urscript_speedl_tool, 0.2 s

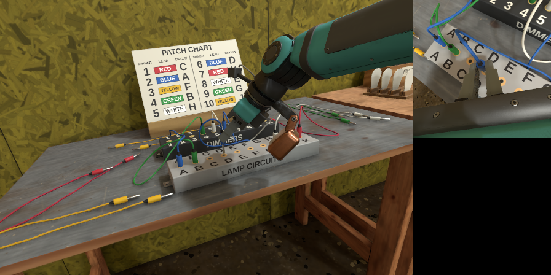R 26 210 536, -59 74 32, 47 -1 88, 12. Camera 312, -4 36 93, 99 11 0

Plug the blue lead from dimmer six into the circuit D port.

speedl(in_tool([-0.005, 0.001, 0.007, 0.01, 0.02, 0.01]), a=5)
rq_move(255)
